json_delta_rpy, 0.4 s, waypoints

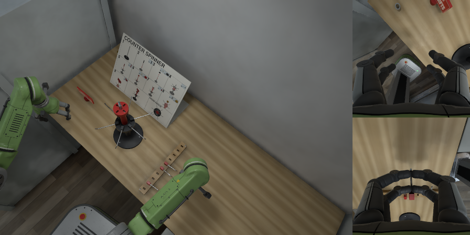R 552 -331 940, -1 -3 -100, -99 13 0, 0, tips 19 -7 130, 18 7 130, -18 7 130, -18 -7 131. L 481 309 990, 7 6 -100, 64 -77 0, 73, tips 18 45 147, 18 -44 146, -18 -44 146, -18 45 146. Base. Camera 353 -303 1938, 40 17 -90, 54 -84 8

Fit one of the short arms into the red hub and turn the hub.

{"right": {"position": {"x": 6.7, "y": 4.5, "z": -2.3}, "rotation": {"roll": -0.3, "pitch": 0.4, "yaw": 0.0}, "thumb": {"thumb_x": -1.0, "thumb_y": 10.9, "thumb_z": -7.9}, "index": {"index_x": 0.0, "index_y": -18.1, "index_z": -13.0}, "middle": {"middle_x": 0.0, "middle_y": -16.0, "middle_z": -11.0}, "ring": {"ring_x": 0.0, "ring_y": 15.9, "ring_z": -11.0}}, "left": {"position": {"x": 6.7, "y": 4.7, "z": -5.4}, "rotation": {"roll": -0.3, "pitch": 0.4, "yaw": 0.0}, "thumb": {"thumb_x": 0.0, "thumb_y": 0.2, "thumb_z": 0.0}, "index": {"index_x": 0.0, "index_y": -0.3, "index_z": 0.0}, "middle": {"middle_x": 0.0, "middle_y": 0.1, "middle_z": 0.0}, "ring": {"ring_x": 0.0, "ring_y": -0.2, "ring_z": 0.0}}, "base": {"forward": -0.5, "left": -0.3, "turn_left": 0.0}}
